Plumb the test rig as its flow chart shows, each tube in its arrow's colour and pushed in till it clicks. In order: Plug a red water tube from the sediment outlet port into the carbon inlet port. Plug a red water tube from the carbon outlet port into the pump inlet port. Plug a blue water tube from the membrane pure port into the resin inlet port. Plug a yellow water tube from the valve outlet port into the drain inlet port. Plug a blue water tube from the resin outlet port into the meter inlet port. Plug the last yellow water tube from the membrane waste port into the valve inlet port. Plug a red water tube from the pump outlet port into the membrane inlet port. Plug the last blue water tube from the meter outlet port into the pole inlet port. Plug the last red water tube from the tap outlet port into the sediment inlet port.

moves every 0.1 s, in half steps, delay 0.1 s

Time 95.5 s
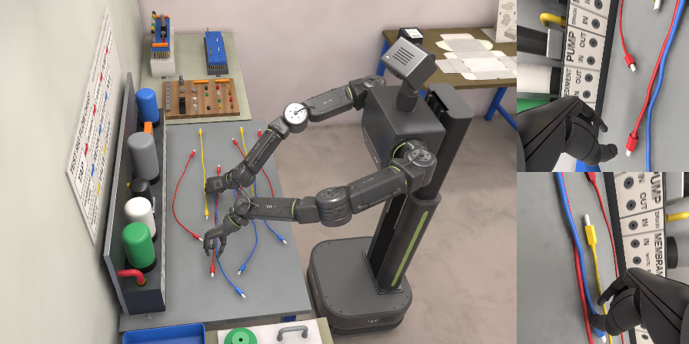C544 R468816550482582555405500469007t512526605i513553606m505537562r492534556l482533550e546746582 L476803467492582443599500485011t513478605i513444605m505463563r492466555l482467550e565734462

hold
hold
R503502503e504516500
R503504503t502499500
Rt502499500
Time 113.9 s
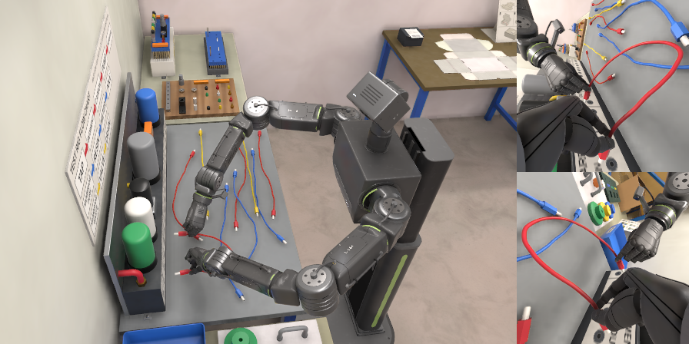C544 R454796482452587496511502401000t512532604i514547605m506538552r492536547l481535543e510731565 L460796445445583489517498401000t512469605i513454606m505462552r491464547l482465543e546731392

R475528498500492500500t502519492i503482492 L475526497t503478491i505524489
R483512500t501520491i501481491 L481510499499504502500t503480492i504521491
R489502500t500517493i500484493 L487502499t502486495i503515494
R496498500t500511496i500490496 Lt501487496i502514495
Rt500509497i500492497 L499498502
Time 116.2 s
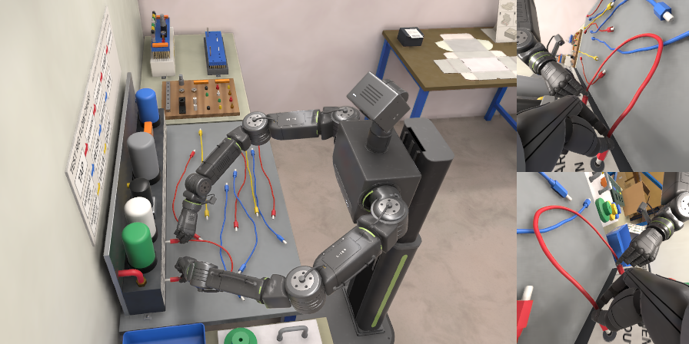C544 R447803481453588493517502402000t512531604i514547605m506538552r492536547l481535543e510741559 L453803444449586496506499400000t511469605i513454606m505462552r491464547l482465543e542743400

R490498498 L489498500
R489498500 L490498498
L494498500
hold
R500498500t501511497i501490497 Lt502485495i503517494
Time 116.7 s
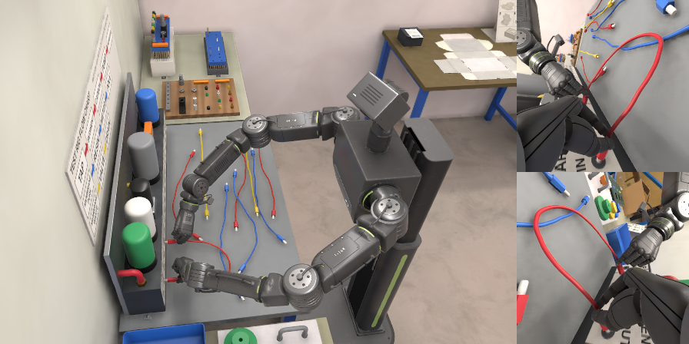C544 R445803481453588493517502402000t512531604i514547605m506538552r492536547l481535543e510743557 L451803443449586496506499400000t512469605i513454606m505462552r491464547l482465543e540744402

Rt501513496i502488496 Lt503483494i504519493m500500501
Rt502515494i503486494 Lt503481492i504521491
Rt502518493i503484493 Lt503479491i504522490
R496498500t502521491i503481491 L494498498t504476489i505525488
R489500500t500515495i500487495 L488498497
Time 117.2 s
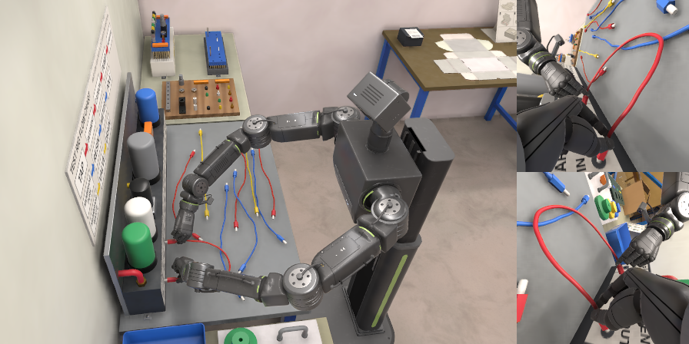C544 R445803481452588493517502402000t514532605i516546605m506538552r492536547l481535543e510743556 L450803444449586496506499400000t512469605i514454606m505462553r491464547l482465543e540744402

R483500500t500513496i500489496 L483498495t503476490
R481502499t501515495i501487495 L482500497
R480502501t501513495i502488495 L483500495
R480502501t501515494i502486494 L478500495
R478504502t502517493i503484493 L477504493
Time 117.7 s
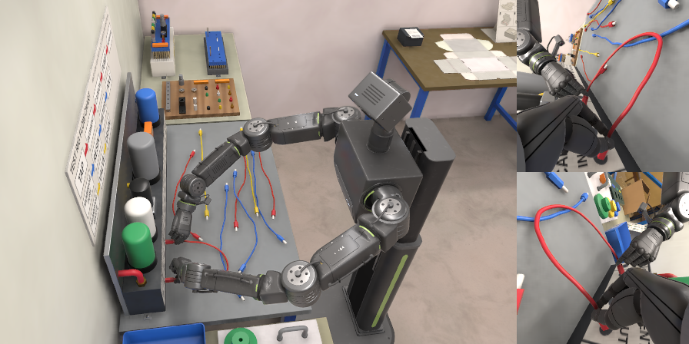C544 R443803481453588493518502402000t512532605i513547605m506538552r492536547l481535543e511744553 L449803443449586496505499400000t512468605i514454606m505462553r491464547l482465543e538745405

R477504504t502519492i503482492 L480504492
R475506507t503521491i504480491 L478504489
R474506511t502522491i503479490 L476506486
R474508511 L478506485
hold
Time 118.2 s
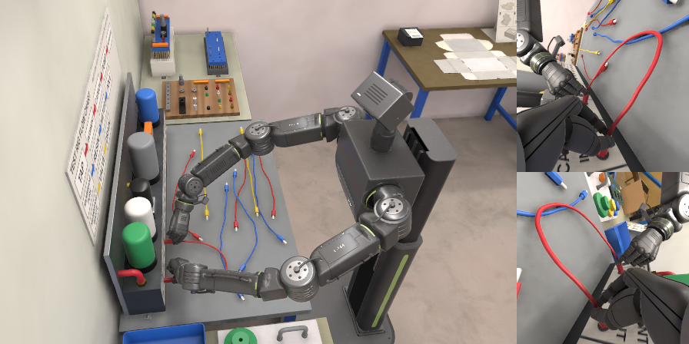C544 R441803481453588493518502402000t515533604i514548606m506538552r492536547l481535543e511746549 L447803442449586497505499400000t515467605i514452607m505462553r491464547l482465543e537746409

R483506506 L486506492
R493504501 L494504498e502490490
R503502499e495488517 L501502503
R512502496e495484522 L510500508
R514500497 L511498509
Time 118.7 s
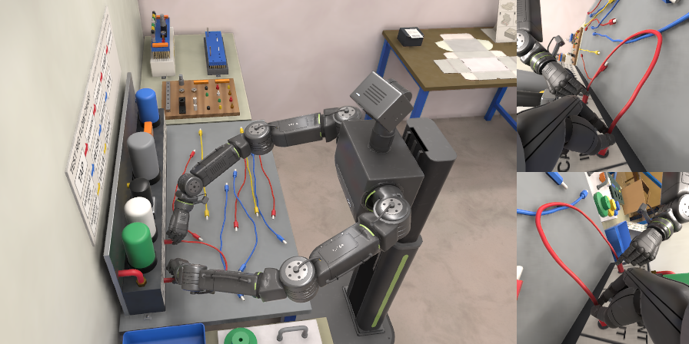C544 R441803481453588493518502402000t516535604i514550606m506538552r492536547l481535543e511745551 L447803442449586496505499400000t516465604i514451607m505462553r491464547l482465543e537745408

L512498507
R512498498
R509498499
hold
hold
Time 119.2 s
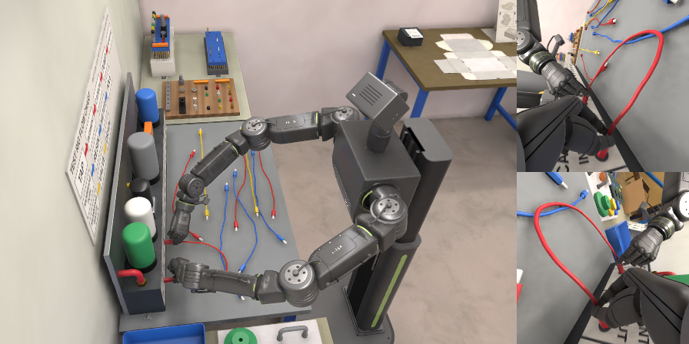C544 R442803481452588493517502402000t516535604i513550606m506538552r492536547l481535543e510743554 L447803443449586496506499400000t514466605i513452607m505462553r491464547l482465543e538743404

R506496502 L506496502 B500500500
hold
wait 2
L504498501
hold
hold
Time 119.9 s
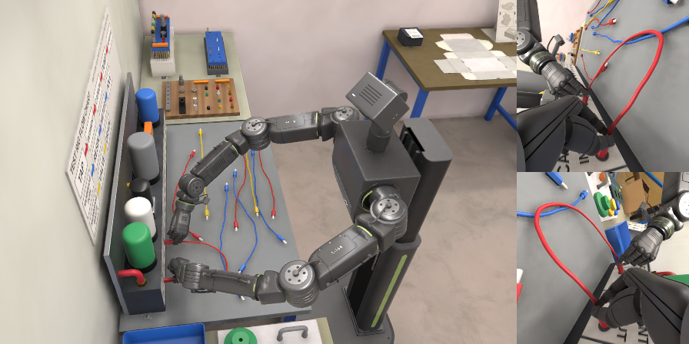C544 R442803481452588493517502402000t515535604i513550606m506538552r492536547l481535543e510743554 L447803443449586496506499400000t514466605i513452607m505462553r491464547l482465543e538743404

hold
Rt500518492m500500501 Lt501479491i505527488
Rt499510495i503484493m500500502r500499501l500500501 Lt500487494i503518492m500501502r500500501l500500501
Rt498497499i501497498m500499505r500499503l501499504 Lt499501498i501503498m500501506r500502505l501501505
Rt497488500i500505499m499500506r500499505l501497505 Lt498510499i498491499r500503506l501503505
Rt498488501i500507500m499499505r500499505l501498506 Lt497511500i494489499m500500505r500502506l501502506
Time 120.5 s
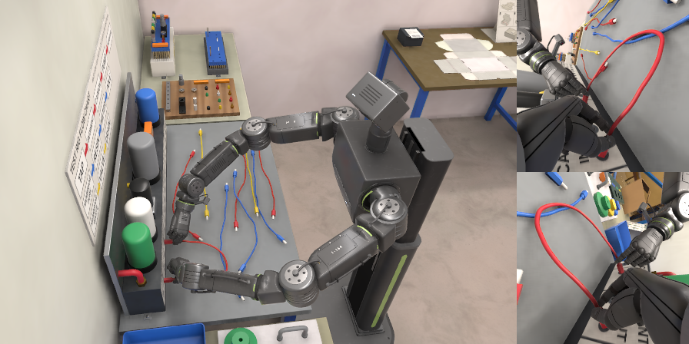C544 R442803481453588493517502402000t514532604i513550605m506537555r492535549l482534545e510743554 L447803443449586496506499400000t514468604i518453606m505463556r491465550l482466545e538743405

Rt498489501i499508500 Lt499511501i496490499m500500505r500501504
Rt499495501i499504500m500500502 Lt499505500i498496499m500500502r500500502
Rt500499500i499501500m500500502r500500502 Lt500501500i499500500m500500502r500500502
Ri500499500 L504498501m500500501r500500501
R506496500m500500502 L507494503
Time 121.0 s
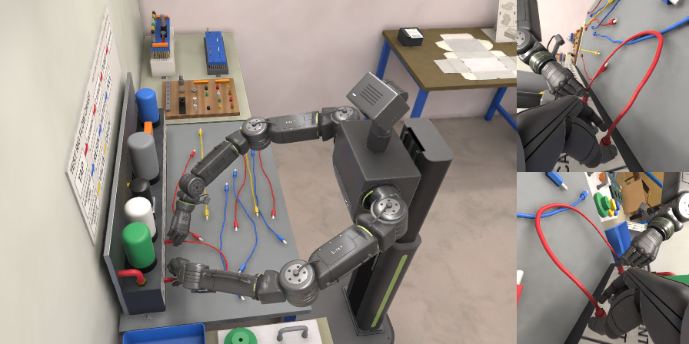C544 R442803481453588493517502402012t512522605i512557605m505537560r492534553l482533550e510743554 L447803443449586496506499400013t512478604i512443605m505463561r491466555l482468550e538744405

R513490499m500500502r500500502 L512488503
R519478501 L518478503
R521466506502502501500 L522466505498496499500
R523460513504508501500 L523460501496488500500
R525460519506516502500 L526460500494478500500
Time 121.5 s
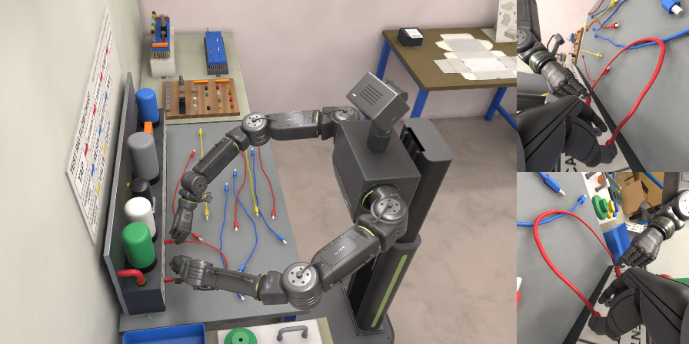C544 R444799481452588494517502401011t512522604i513556605m505536562r492534556l482533550e510740557 L450799443449586495507498400012t512478604i512444605m505464562r491466555l482468550e540741401

R522470526508524501500 L524466494490468498500
R520478532511530500500 L523476492490462498500e500424489
R516486535513532501500e499432502 L521484491488458497500e491416505
R514492536513534501500 L519492490488456497500e487422516
R514496536513534501500 L519496490489454496500e490450515
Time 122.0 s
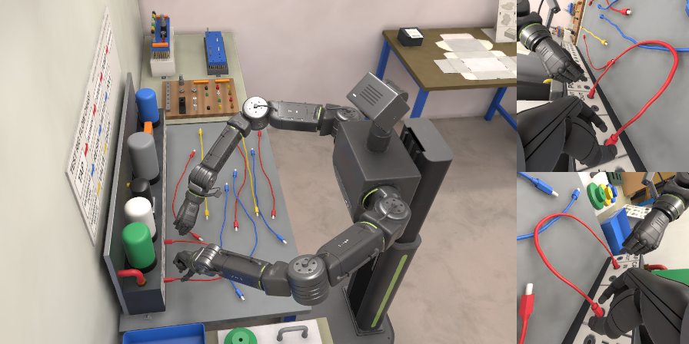C544 R448794487451587509498510400011t512522604i513556605m505536562r492534556l482533550e509727562 L454794441454585476531490406012t512478604i512444605m505464562r491466555l482468550e541727397

R516498536513536501500 L519498490489454496500e493472512
R514498536511536500500 L518498488491452496500
R514498536511536500500 L516496487491452496500
R514498536509536499500 L516496487493452497500
R514498536508536501500 L516498487493452497500
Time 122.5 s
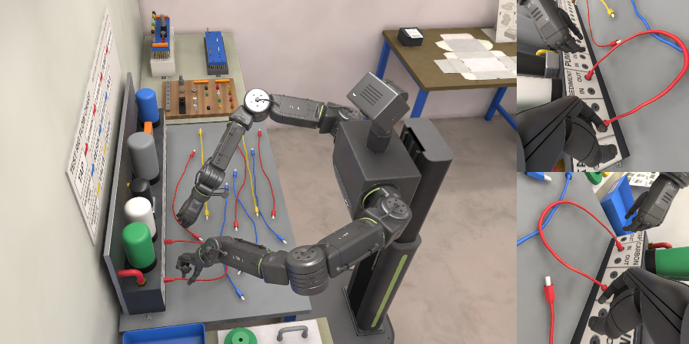C544 R450794495456585529473518405011t512522604i513556605m505536562r492534556l482533550e509719562 L458794437468584456560482422012t512478604i512444605m505464562r491466555l482468550e540720399

R513500538506538502500 L516498487494452500500
R513500538504538501500 L516498487496452500500
R511498537501536503500e502492505 L517498485497452501500
R511498537499536504500 L517498485499452504500
R513498538498536506500 L519498486500452506500
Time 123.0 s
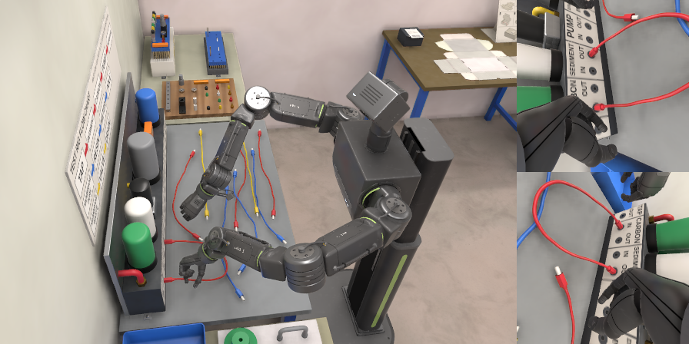C544 R453794504465584542448520417011t512522604i513556605m505536562r492534556l482533550e510717564 L462794434486582445583480449012t512478604i512444605m505464562r491466555l482468550e539720401

R513500538497536507500 L519500486501454509500
R513500538494536509500 L519500486502454512500e491504511
R513502538494536510500 L517502485502454512500
R511504537494536510500 L517504485499454513500
R513508538494536510500 L517510485499454513500e489506517
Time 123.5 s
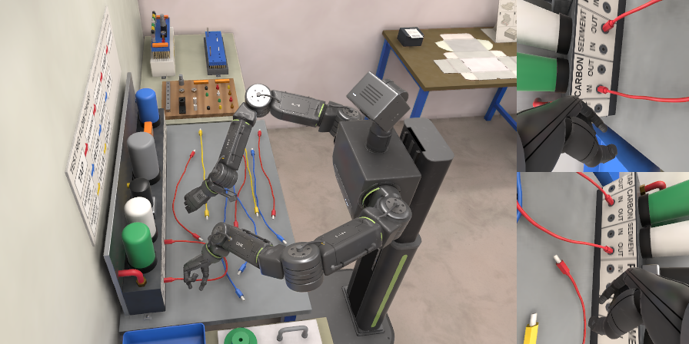C544 R456794512472583547427513433011t512522604i513556605m505536562r492534556l482533550e511718568 L466794430500583444597487480012t512478604i512444605m505464562r491466555l482468550e538721402

R511512537496534511500 L517512485497454512500e484506524
R513512538496534511500 L517510485497454512500
R513510538498536510500 L517508483498454510500e483506526
R513506538499536508500 L517506483497454507500e480496533
R512502535499534508500 L517502483498456506500e478486539
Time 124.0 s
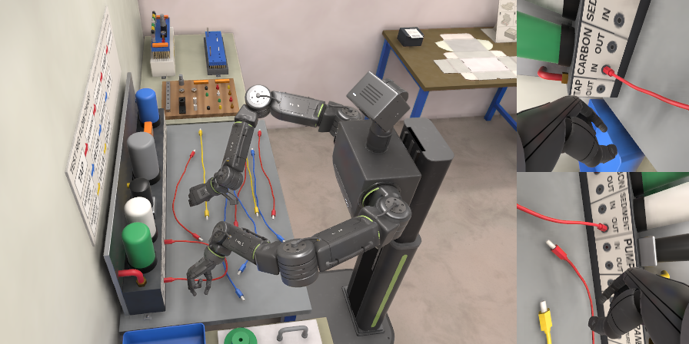C544 R458797520478583551411505454011t512522604i513556605m505536562r492534556l482533550e511721571 L469797427512583445599495514012t512478604i512444605m505464562r491466555l482468550e535722406

R511500532500532506500 L514500486496460505500e480484539
R509500525500524504500 L511498489499468504500e485484531
R506500517501516503500 L509498493499478504500e488492523
L506496496499488502500e495492513
R503498503500504500500
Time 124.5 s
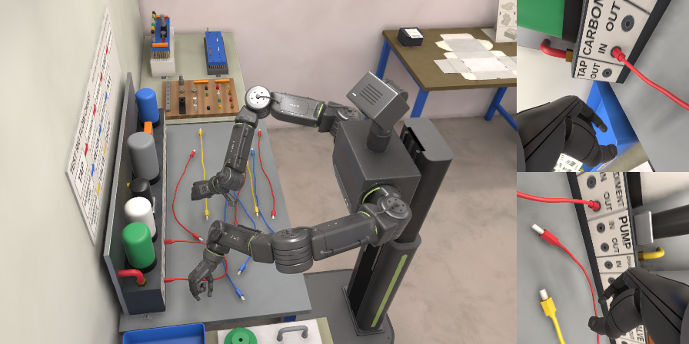C544 R460797525485583554404502471011t512522604i513556605m505536562r492534556l482533550e511722571 L472797425522582448593499538012t512478604i512444605m505464562r491466555l482468550e532719412

R504498501500502500500
hold
R502498501
hold
hold
hold
R501498498 L503500499
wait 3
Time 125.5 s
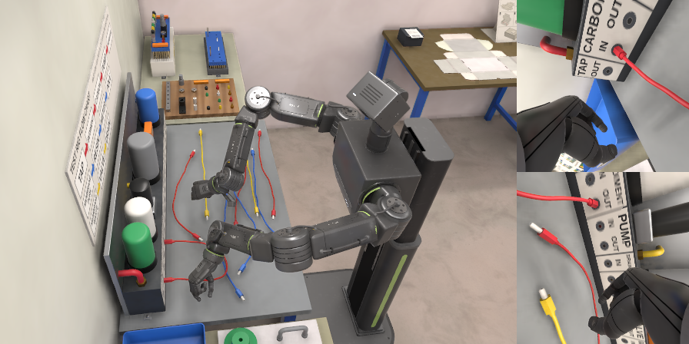C544 R460797526486583554404502472011t512522604i513556605m505536562r492534556l482533550e511722571 L472797424523582448592499539012t512478604i512444605m505464562r491466555l482468550e532719413

hold
B500497500
B500491500
B499481500
B498471500
B498462500
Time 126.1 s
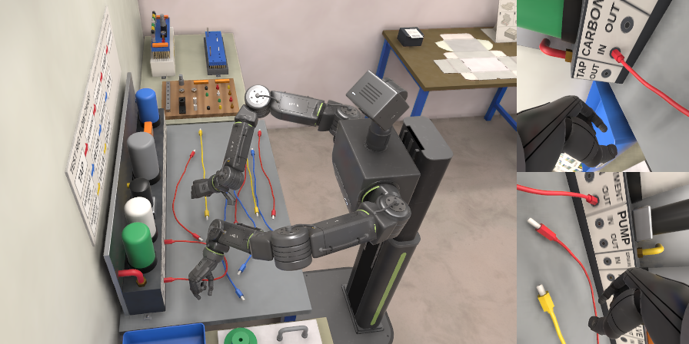C544 R459797528486582555404502472011t512522604i513556605m505536562r492534556l482533550e511722575 L472797427523583448592498539012t512478604i512444605m505464562r491466555l482468550e531719417

L501496507 B498455500
B497449500
B497444500
B497439500
B497436500
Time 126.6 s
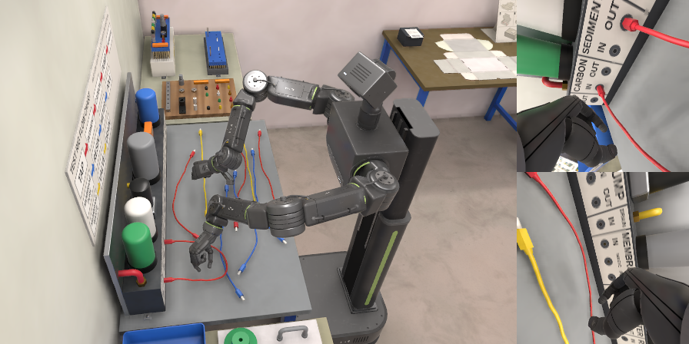C544 R457797555486583554404502472011t512522604i513556605m505536562r492534556l482533550e508722600 L469797453523582448592499539012t512478604i512444605m505464562r491466555l482468550e529719442

B497434500
B497434500
B496436500
B496439500
B497443500
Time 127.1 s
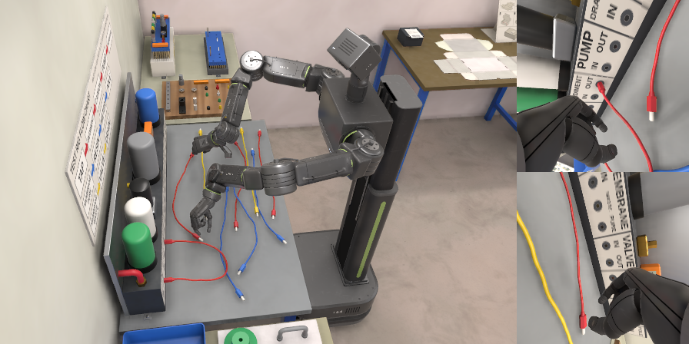C544 R453797591486583554404502472011t512522604i513556605m505536562r492534556l482533550e505722636 L466797489523582448592499539012t512478604i512444605m505464562r491466555l482468550e525719478

R503498497 B498449500
B498455500
B498463500
B498471500
B499480500
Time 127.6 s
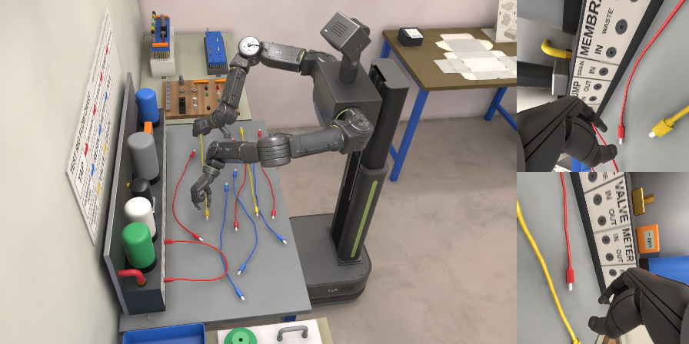C544 R451797618486583554404502472011t512522604i513556605m505536562r492534556l482533550e502722663 L463797516523582448592499539012t512478604i512444605m505464562r491466555l482468550e523719505

B499489500
hold
hold
hold
hold
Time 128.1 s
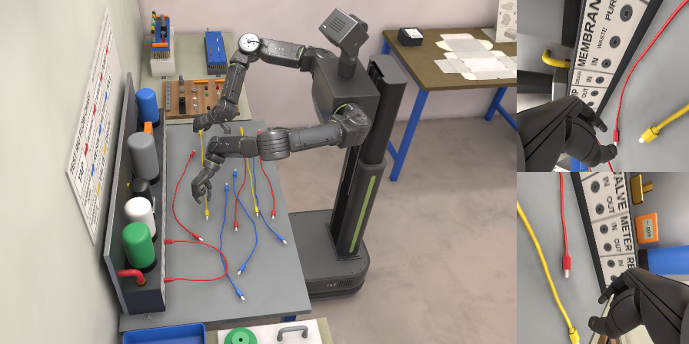C544 R450797623486583554404502472011t512522604i513556605m505536562r492534556l482533550e502722668 L463797522523582448592499539012t512478604i512444605m505464562r491466555l482468550e523719510

hold
R498500495500504500500 L498498495500496500500
R494500483500508500500 L494500483500492500500e496498509
R486500464502516501500e486504443 L487500462500484500500e494496515
R479502451501524503500e486500412 L480502447499476502500e492506514
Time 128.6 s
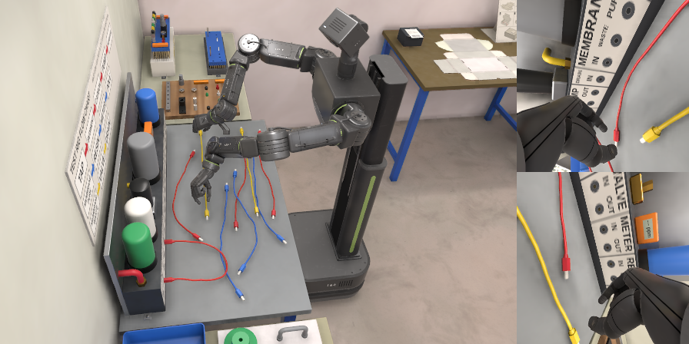C544 R450797622487583555403502474011t512522604i513556605m505536562r492534556l482533550e501723667 L462797521524582448591499541012t512478604i512444605m505464562r491466555l482468550e522719511

R470506436501530503500e486500380 L472506430499468502500e492522514
R466512424501534503500e493516368 L467512422497464501500
R466518424501534503500 L467520422497464501500
R471524432501532503500 L472524430497468501500
R480524449501524503500 L480524447497476501500
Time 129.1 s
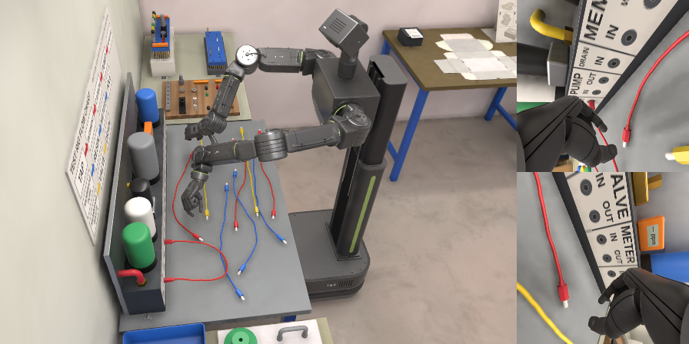C544 R444799609498582557400501495011t512522604i513556605m505536562r492534556l482533550e499725644 L456799507535582454580499560012t512478604i512444605m505464562r491466555l482468550e520723514

R488522465499516502500 L488520465499484502500
L495512481
R500506496499504502500
hold
hold
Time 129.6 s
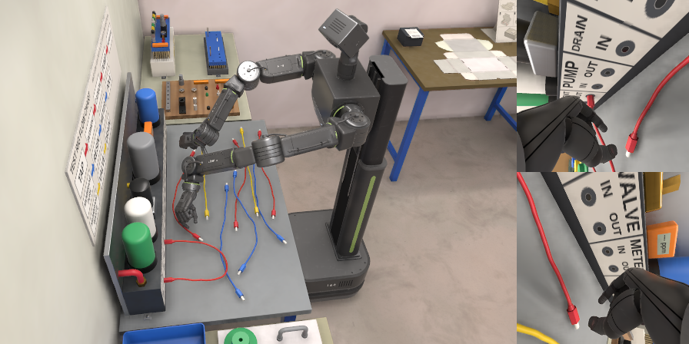C544 R441803601505582557400500508011t512522604i513556605m505536562r492534556l482533550e501732631 L453803499540582459573500569012t512478604i512444605m505464562r491466555l482468550e519731517

hold
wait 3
R505500504 L503496503
hold
hold
L504498501
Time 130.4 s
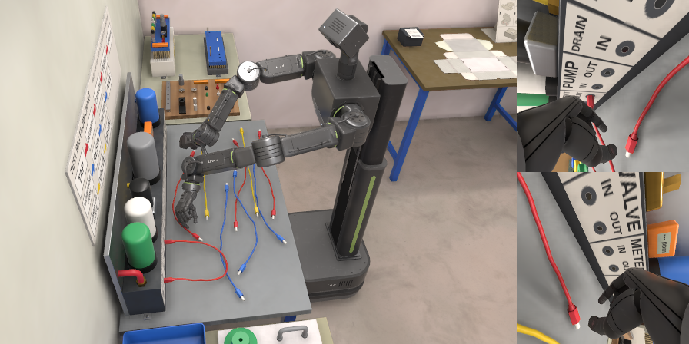C544 R441804602504582557400500508011t512522604i513556605m505536562r492534556l482533550e501733632 L453803499539582459573500569012t512478604i512444605m505464562r491466555l482468550e519731517

hold
R502498501
R502500501 L504500501
R502510501 L504508501
R502522501 L504522501
R502540501 L504540500498500499500
R500550500 L504552500
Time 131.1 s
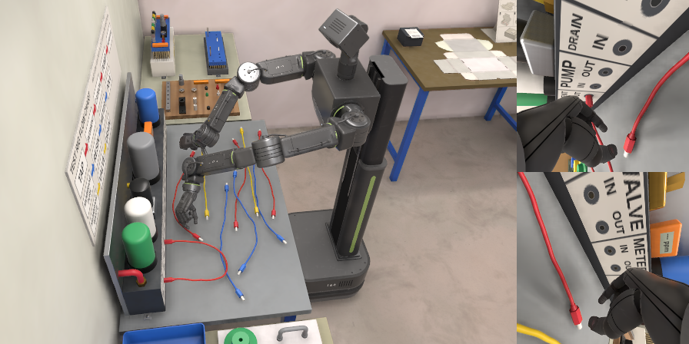C544 R441805602504582557400500508011t512522604i513556605m505536562r492534556l482533550e501734631 L453805499539582459573500569012t512478604i512444605m505464562r491466555l482468550e519732518

R501552498 L504554500
R502544501e514552486 L502546501
R504532501e512544492 L504532501
R503522503e510534496 L504520501
Re506522496
